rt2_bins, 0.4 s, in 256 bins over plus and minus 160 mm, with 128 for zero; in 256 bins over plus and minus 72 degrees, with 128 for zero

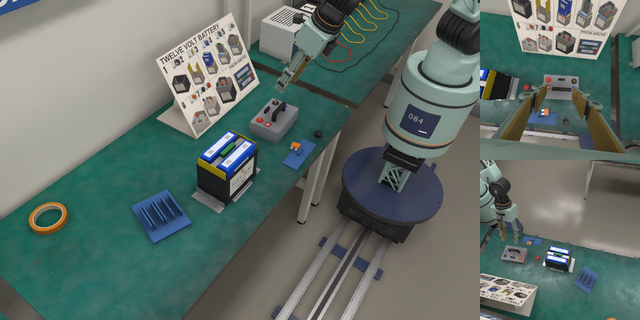R 540 -392 220, 0 -37 -93, -100 0 0, 69. Base. Camera 1500 75 932, -58 -38 -72, -58 81 3

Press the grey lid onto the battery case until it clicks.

0 128 128 128 128 128 128 155 74 128 128
